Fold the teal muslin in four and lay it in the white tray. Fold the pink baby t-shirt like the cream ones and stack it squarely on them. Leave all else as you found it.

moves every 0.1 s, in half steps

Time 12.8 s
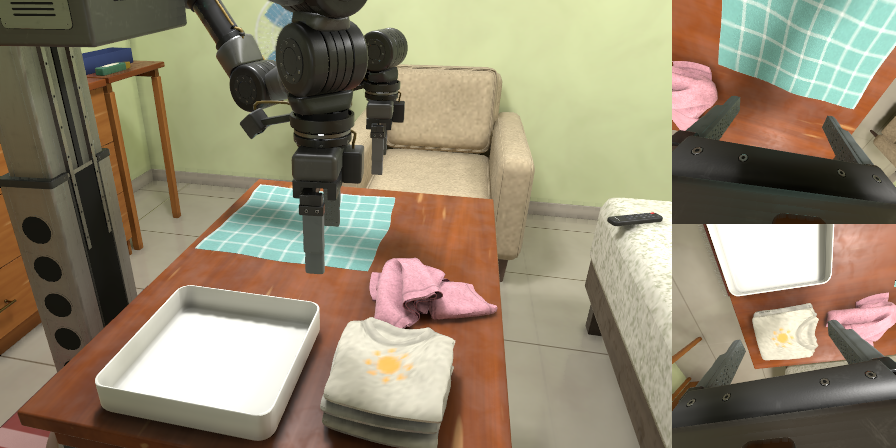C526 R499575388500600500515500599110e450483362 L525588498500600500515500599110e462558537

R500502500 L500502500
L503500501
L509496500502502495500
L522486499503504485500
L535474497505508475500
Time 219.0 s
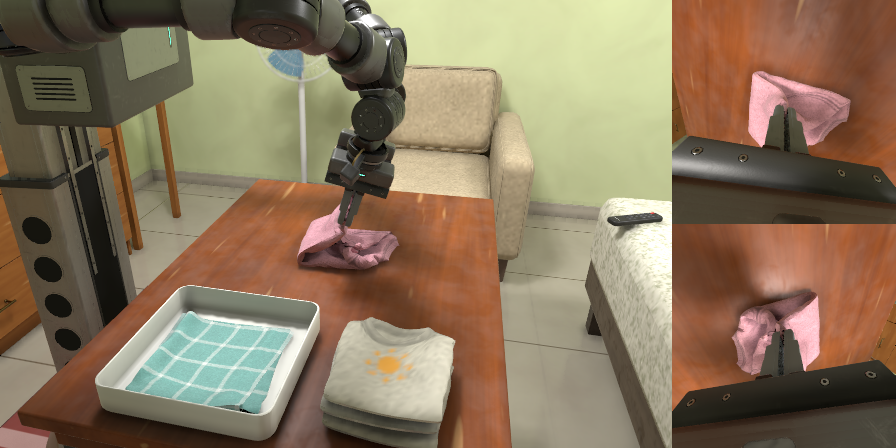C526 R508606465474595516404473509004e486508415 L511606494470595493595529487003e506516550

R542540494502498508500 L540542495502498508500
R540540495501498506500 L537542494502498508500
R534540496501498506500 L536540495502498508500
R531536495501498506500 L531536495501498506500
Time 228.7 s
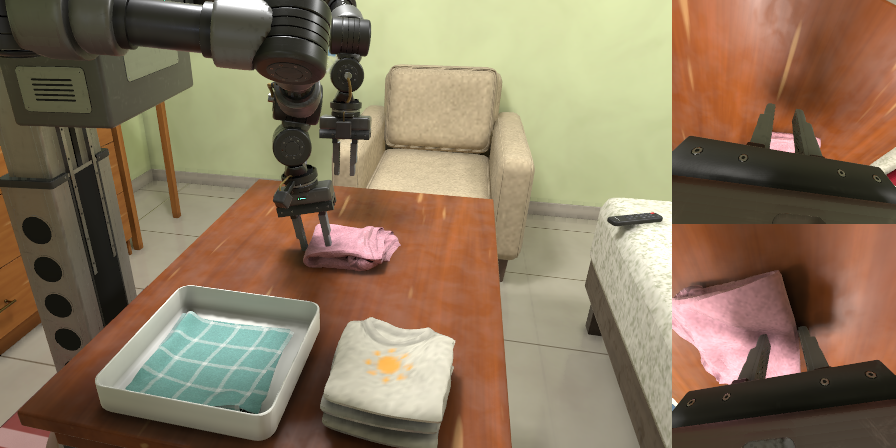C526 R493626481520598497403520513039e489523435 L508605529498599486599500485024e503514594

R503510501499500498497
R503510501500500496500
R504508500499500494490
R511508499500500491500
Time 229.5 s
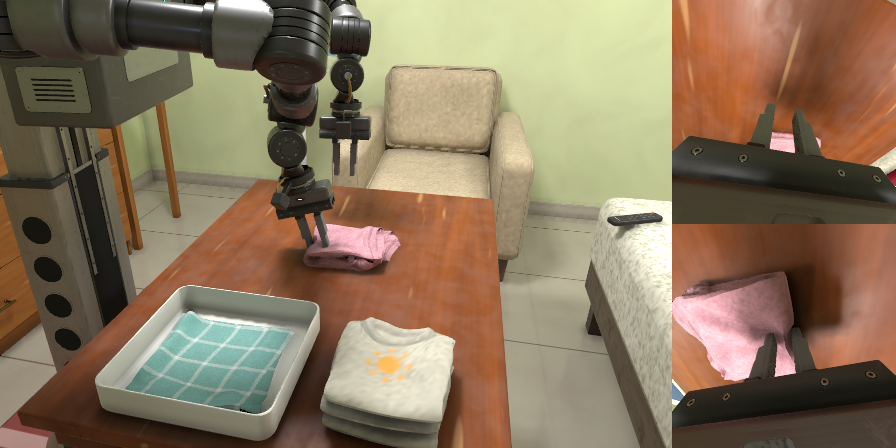C526 R495626481527596496404527512021e489523437 L508605529498599486599500485024e503514594

R509504500499500498495
R511504499
R506502499499500498496
R506504499
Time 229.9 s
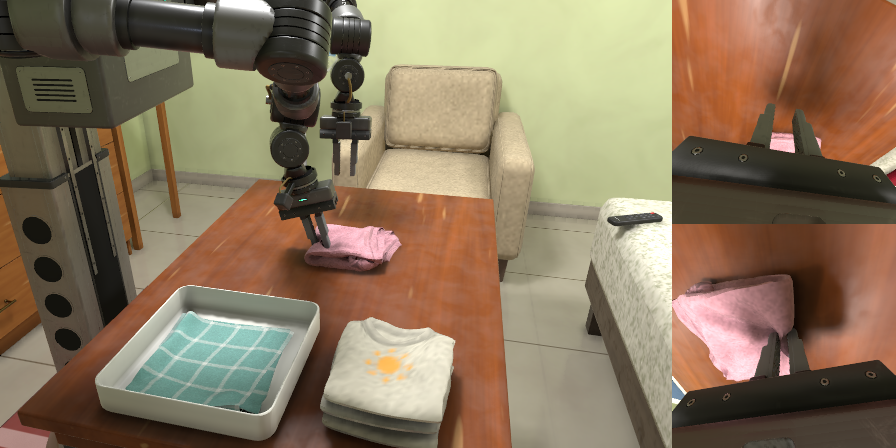C526 R496627481527596496405527512012e489523437 L508605529498599486599500485024e503514594

R504504500500500500494
R506504499500500500494
hold
R504504500
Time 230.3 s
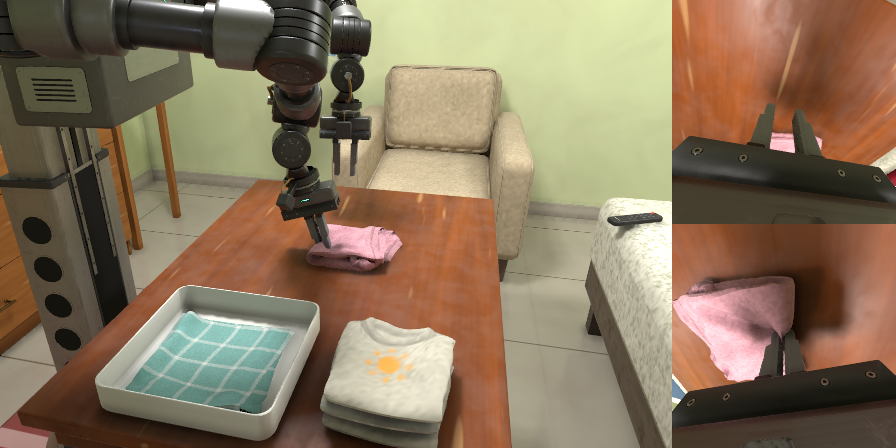C526 R497627480528596495405528512005e489523437 L508605529498599486599500485024e503514594

R503506501
hold
R500506500
hold
hold
R500506500
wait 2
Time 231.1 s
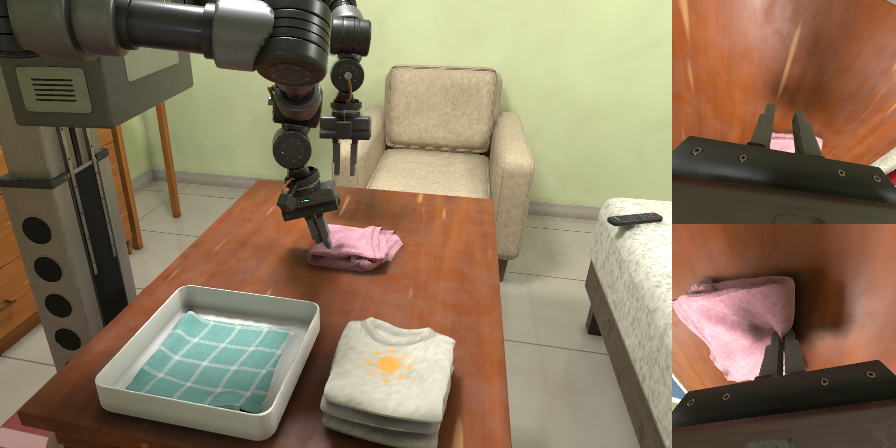C526 R498627480528596495405528512005e489524437 L508605529498599486599500485024e503514594

R502500499501500502500
R504490498
R506478499502502504500
R511468499503502505500
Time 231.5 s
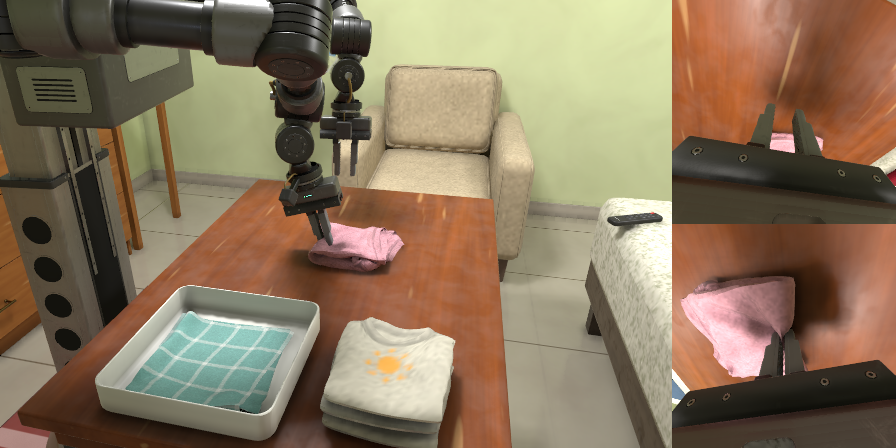C526 R499623480526596496404526513005e489522435 L508605529498599486599500485024e503514594

R512464498501500506500
R514464497501500506500 L500502500
R517466498500500504500
R519468497500500504500
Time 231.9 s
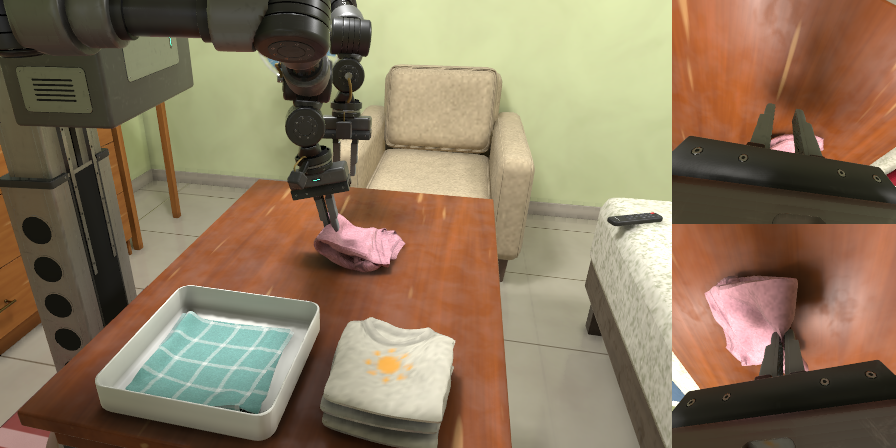C526 R502616480522597497403522513005e489515432 L509605529498599486599500485024e503514594

R514474497500500504500
R508482498502500504500
R504492500
hold
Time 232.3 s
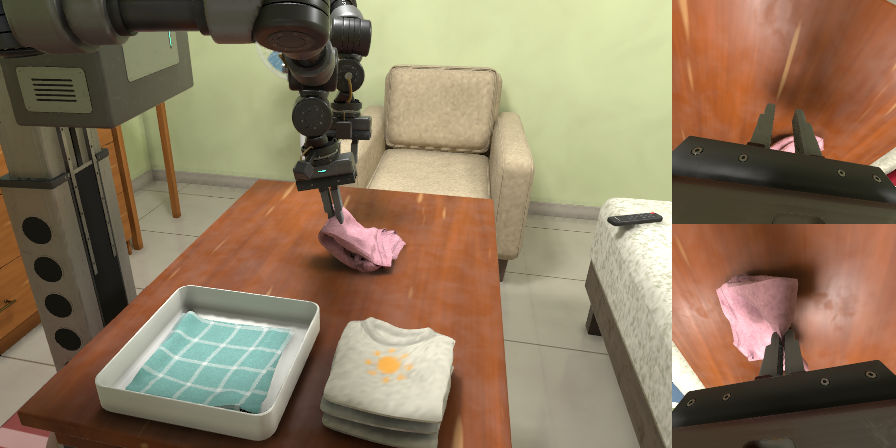C526 R504612479520598497403520513005e489512431 L508605529498599486599500485024e503514594

hold
R500502500
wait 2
R504492498
R508480498499500503500
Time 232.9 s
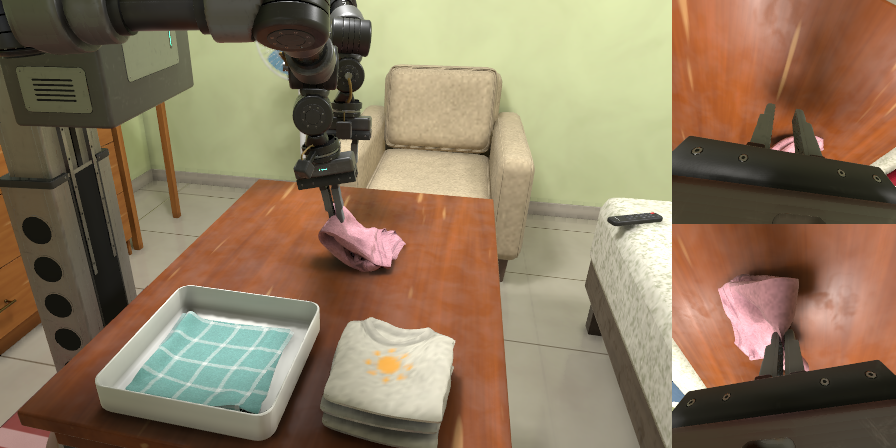C526 R504611479520598497403520513005e489511430 L509605529498599486599500485024e503514594

R512466498500500504500e497458499
R517454498501500506500
R520446496501502506500
R521442493501504506500
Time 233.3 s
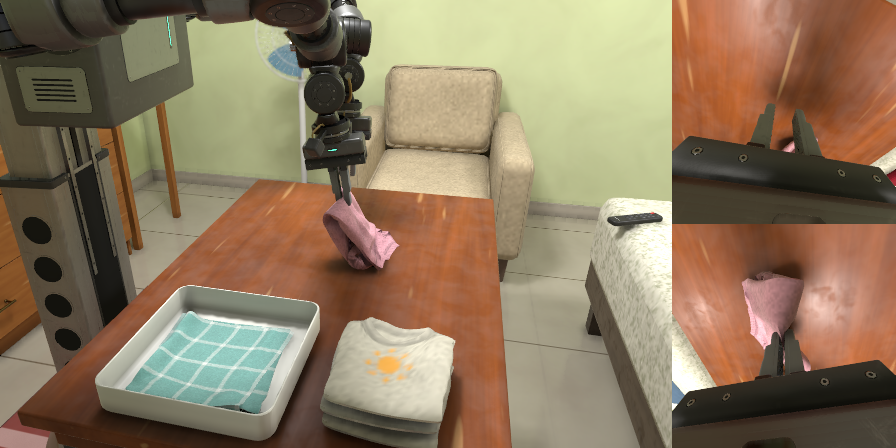C526 R508600479516599498402516514005e488503429 L508605529498599486599500485024e503514594

R525440491503508505500
R524440490506512506500
R526440489507516505500
R525442487506518503500
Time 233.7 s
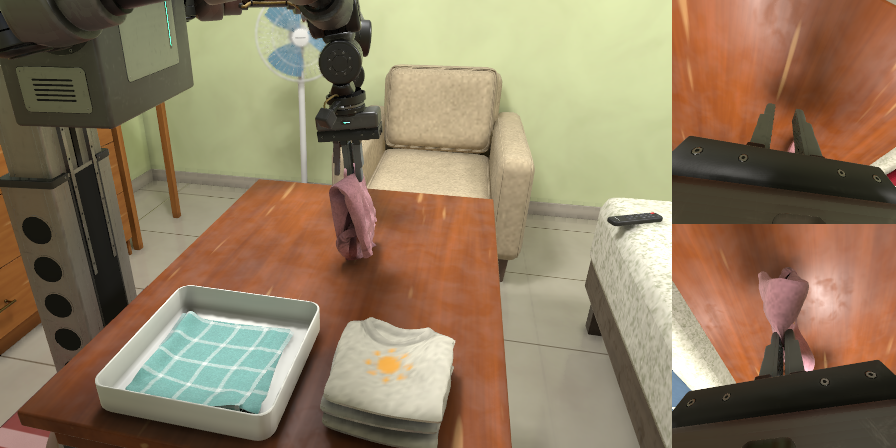C526 R513587476512599500404512523005e486495425 L509605529498599486599500485024e503514594

R522452482508520502500
R520462478510522502500
R516472475511522503500e487476466
R515478472511522503500e486480465
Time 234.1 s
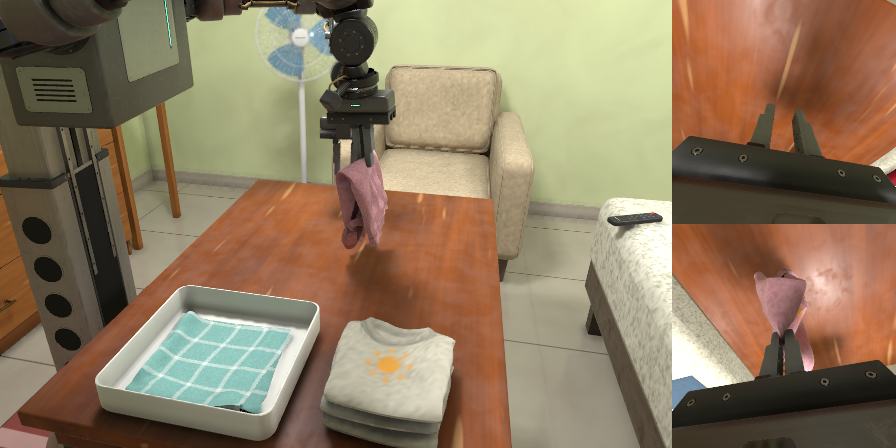C526 R517579472511599505408508539005e484491418 L509605529498599486599500485024e503514594

R513482473510520502500e487488462
R510484472511520503500
R510486472511522503500
R510490472511522503500
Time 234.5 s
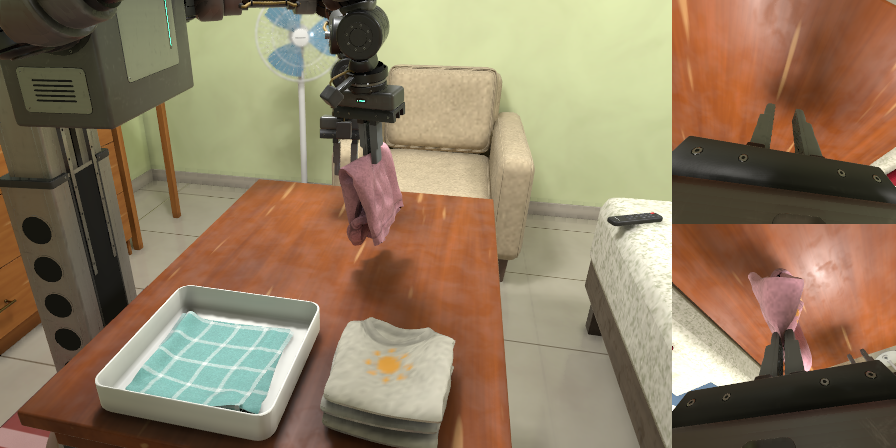C526 R520575466510599512415502553005e481490409 L509605529498599486599500485024e503514594

R509490470511522503500
R509490470511520503500
R507492471511520503500
R507494471511520503500
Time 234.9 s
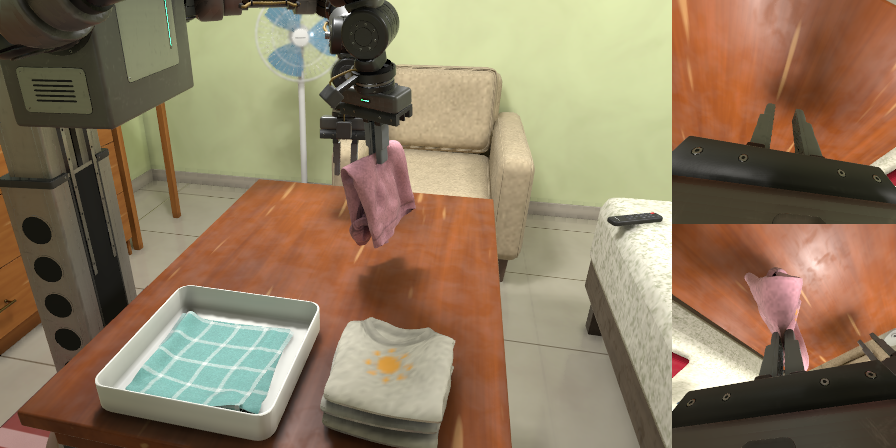C526 R521573460510598518424495565005e479492401 L509605529498599486599500485024e503514594

R506496469511520503500
R508496468510520502500
R508496468511522503500
R506494469511522503500
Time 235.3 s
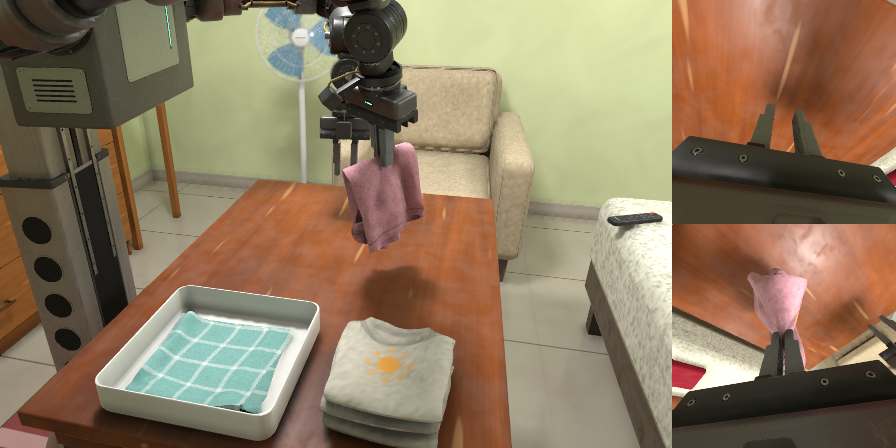C526 R523572453511597524436488576004e475494393 L508605529498599486599500485024e503514594

R505496468511520503500
R505496468511520503500
R507496467512520505500
R505496468514520504500
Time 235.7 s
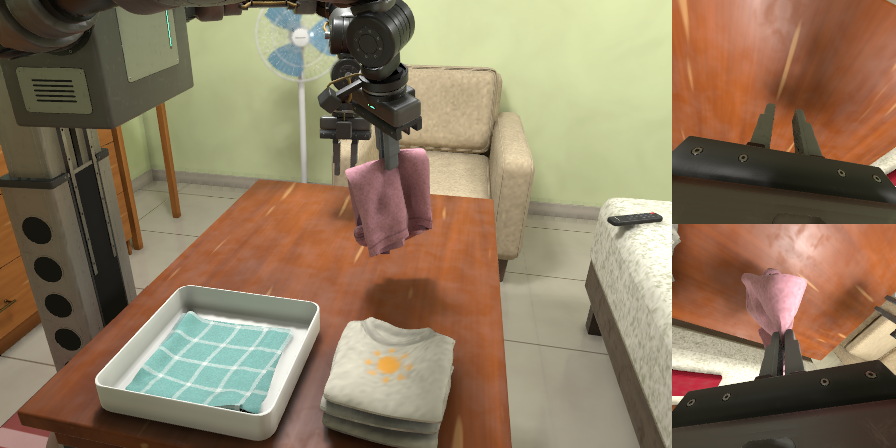C526 R525571446512595530448480583004e471496386 L508605529498599486599500485024e503514594

R505498466514518504500
R504498464513518507500e476500467
R504498464513518507500
R504498464512520505500
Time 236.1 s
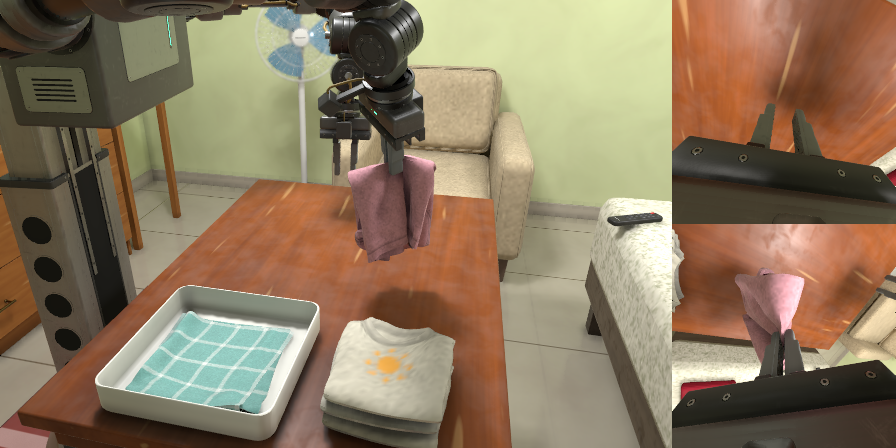C526 R525570439512592537460470587004e467498379 L508605529498599486599500485024e503514594

R503500462513520507500
R503500462514518506500
R502500461515516508500
R501500459515516508500
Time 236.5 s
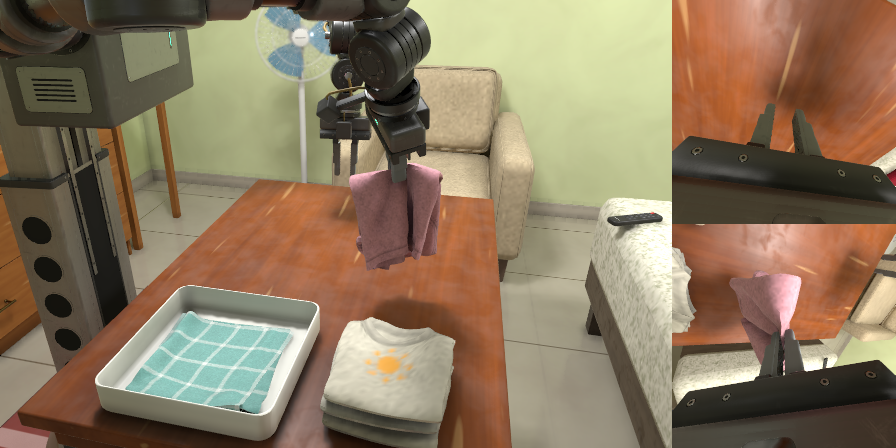C526 R526569430513588545474459587004e462502372 L508605529498599486599500485024e503514594

R500500462514516509500
R500500462514518509500
R501502459515518508500
R501502459515516508500
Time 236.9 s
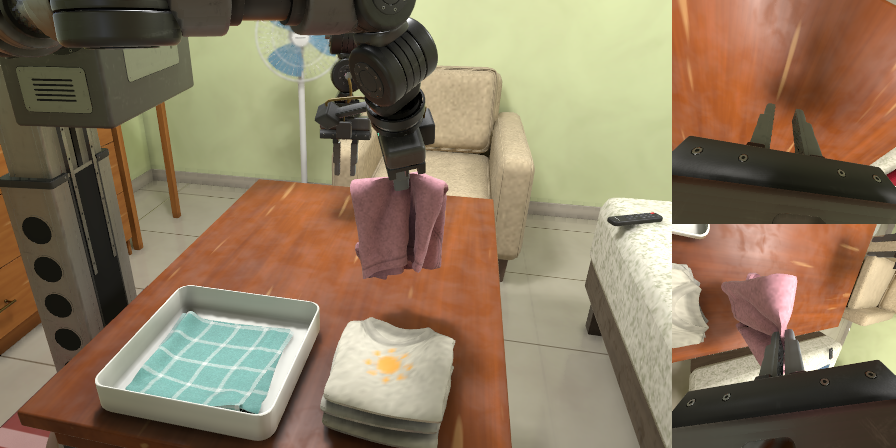C526 R526569422514584553488449585004e457505367 L509605529498599486599500485024e503514594

R498502458515516508500
R498502458515516508500
R498504458516514509500
R500502457516514509500
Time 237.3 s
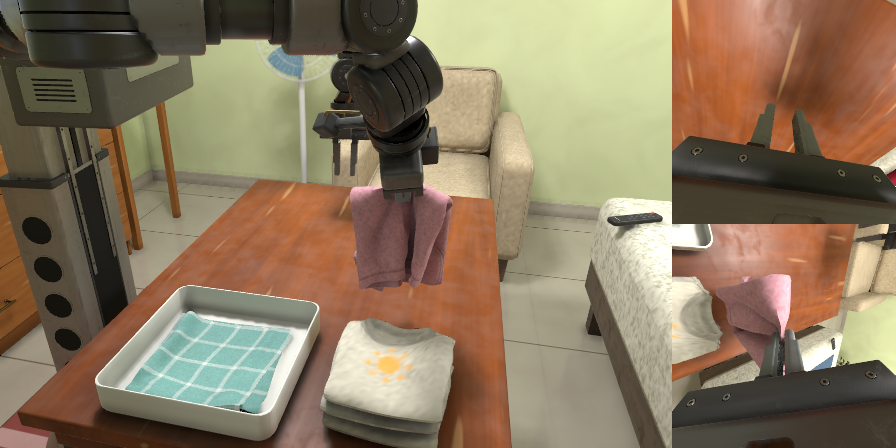C526 R526569413515578560500439579004e453508364 L508605529498599486599500485024e503514594

R499502460514516509500
R499504460514516509500e485502488
R499504460515514508500e486500491
R499502464514512509500
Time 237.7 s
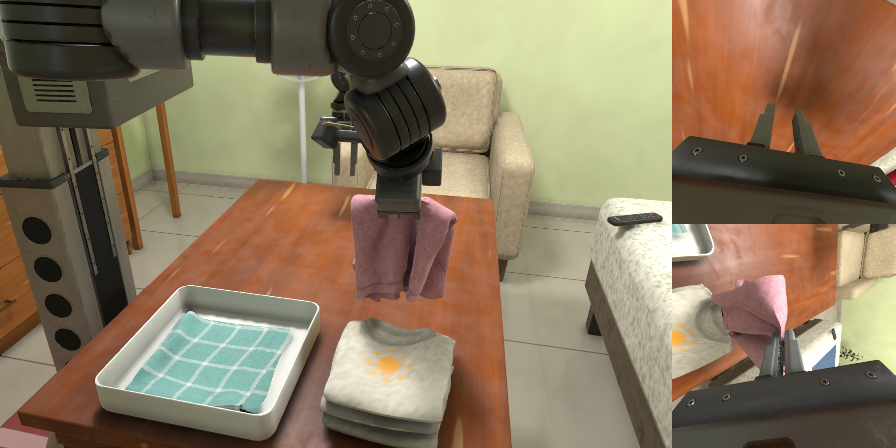C526 R526570404517572567512431571004e450510361 L508605529498599486599500485024e503514594

R499502473510510506500
R499502480509508504500
R499502489
R500502496
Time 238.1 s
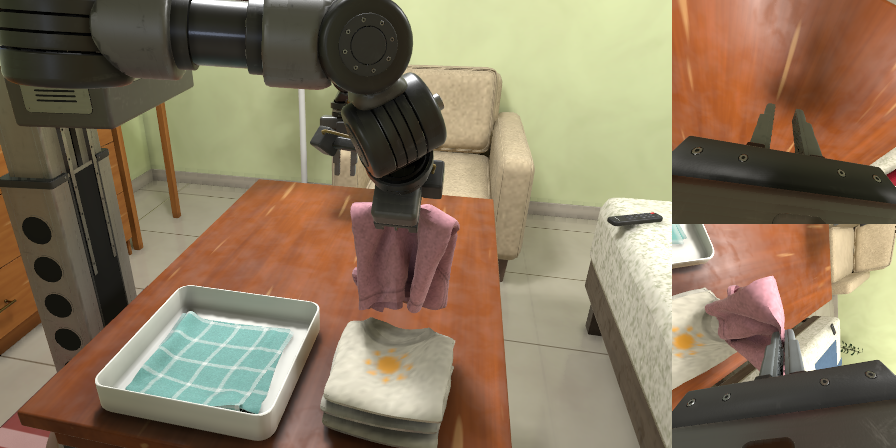C526 R526570400518569570517428567004e449511360 L508605529498599486599500485024e503514594

hold
hold
hold
hold
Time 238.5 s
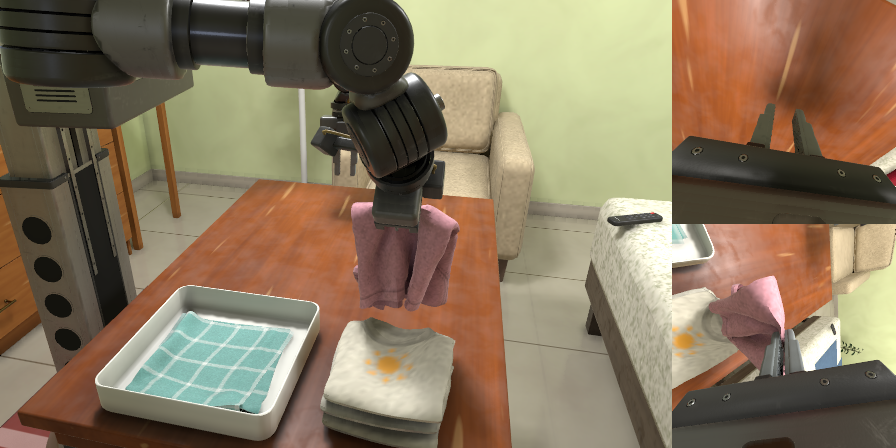C526 R526570400518570570517428567004e449511361 L509605529498599486599500485024e503514594

hold
hold
hold
hold
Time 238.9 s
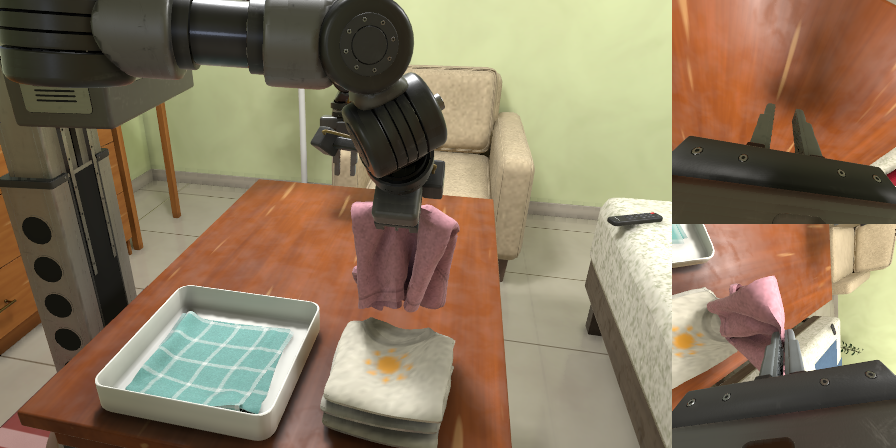C526 R526570400518570569517428567004e449511361 L509605529498599486599500485024e503514594

hold
hold
hold
hold
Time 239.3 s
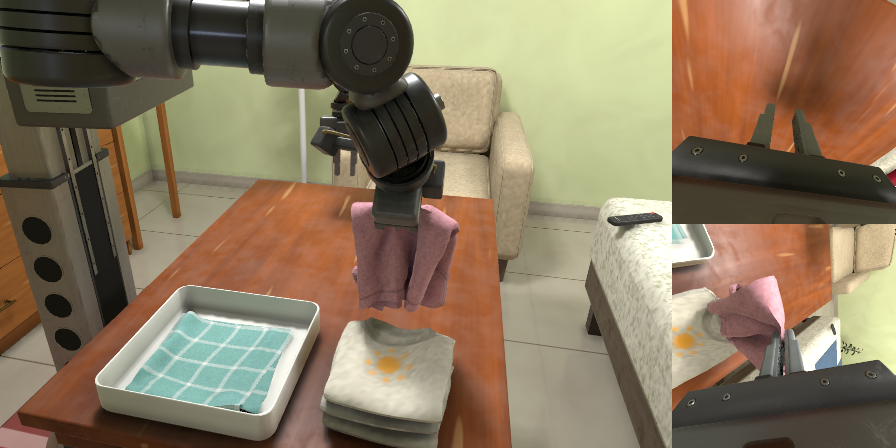C526 R526570400518570569517428567004e449511361 L508605529498599486599500485024e503514594

hold
hold
hold
hold
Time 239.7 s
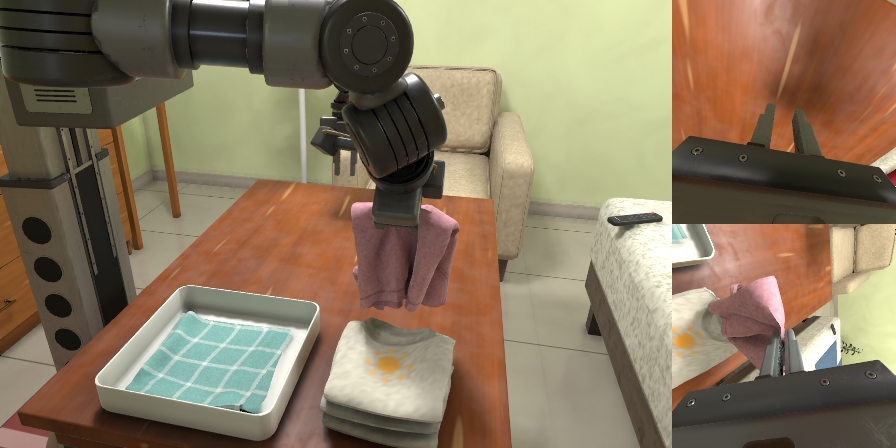C526 R526570400518570569517428567004e449511361 L508605529498599486599500485024e503514594

hold
hold
R502504508
R504506516502502499500
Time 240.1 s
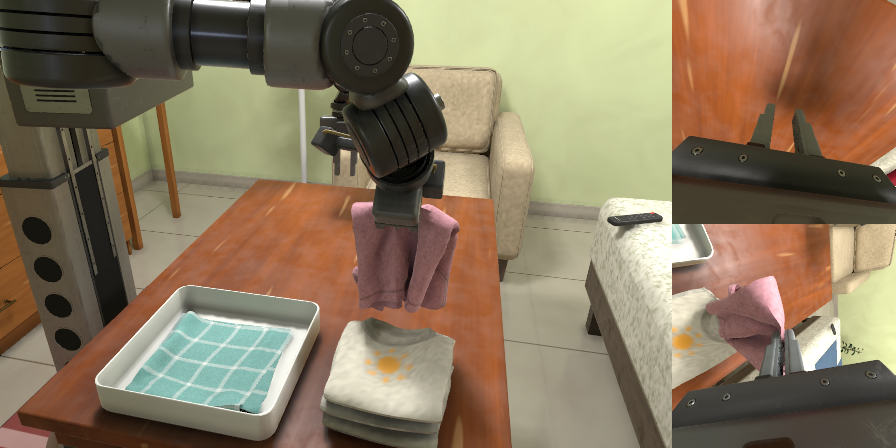C526 R526570402518569570517428567004e449511361 L508605529498599486599500485024e503514594

R505510527504502500500
R508512532504500500500
R511516537506500499500
R510520540506500499500
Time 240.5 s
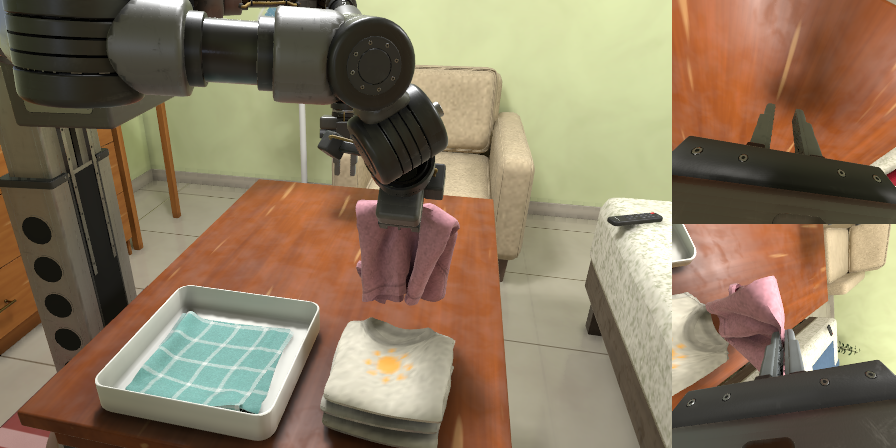C526 R528573408519567572518425564004e450515361 L509605529498599486599500485024e503514594

R509524538506500499500
R510526536505500497500
R506534528505500497500
R505538522508500498500
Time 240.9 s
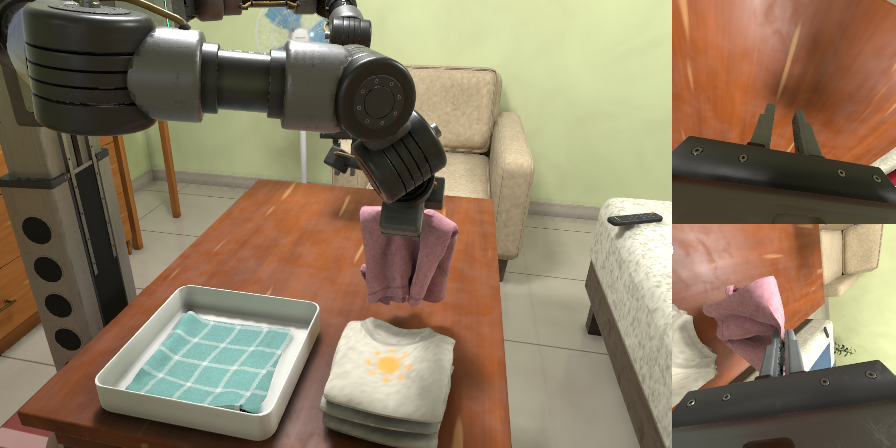C526 R529579415520564575516423561004e452520363 L508605529498599486599500485024e503514594

R504542512508502498500
R500544504
R497542495504500498500
R495538482505500497500
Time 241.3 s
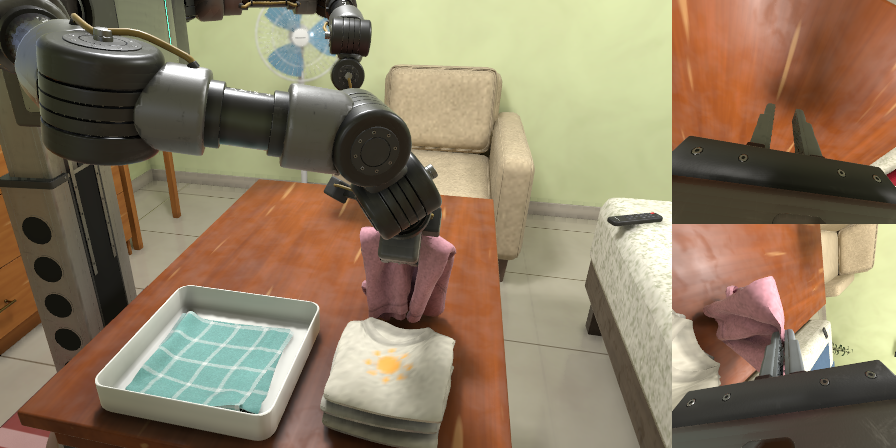C526 R529587416521560577516420558004e452526364 L508605529498599486599500485024e503514594

R493528470
R489520463
R487510459
R488506456
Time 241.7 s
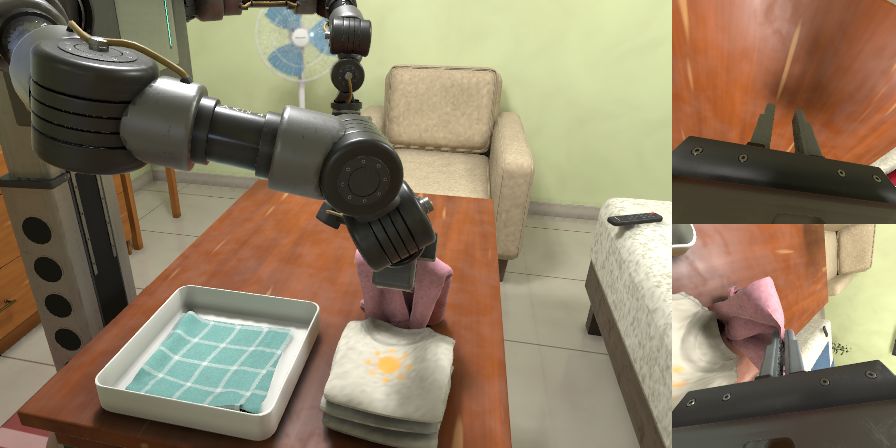C526 R528591409521559578515419557004e450528363 L509605529498599486599500485024e503514594

R490504456
R488506456e494482492
R486508457501500502500
R488508456
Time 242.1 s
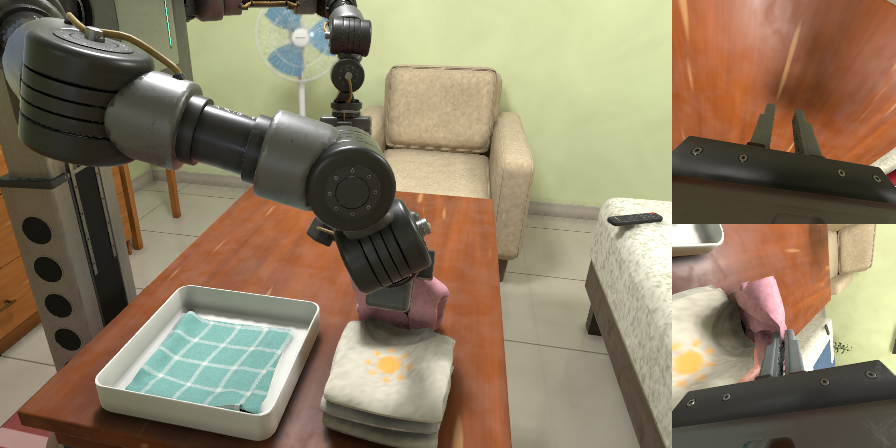C526 R525591398521559578516419557004e449526362 L508605529498599486599500485024e503514594

R488510456
R489510458
R489512463
R491512466
